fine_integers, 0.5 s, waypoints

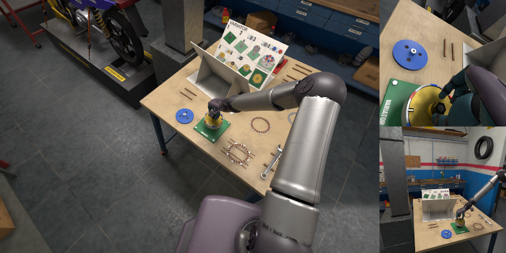R 591 258 109, -1 0 -100, 65 76 -1, 15, tips 12 24 125, 15 66 126, 7 43 74, -10 40 66, -21 39 60. Base. Camera 9 178 913, 50 18 -85, 34 -94 0
59114,25835,10904,-10807,-29445,62,1513,1186,2425,12471,1507,6569,12569,653,4308,7384,-1007,4020,6607,-2106,3898,5970,0,0,0

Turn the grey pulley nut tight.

59782,23642,10934,-10818,-29450,25,1114,1533,2834,12469,1477,6460,12519,643,4286,7379,-1012,4021,6583,-2075,3900,5973,-7,13,14
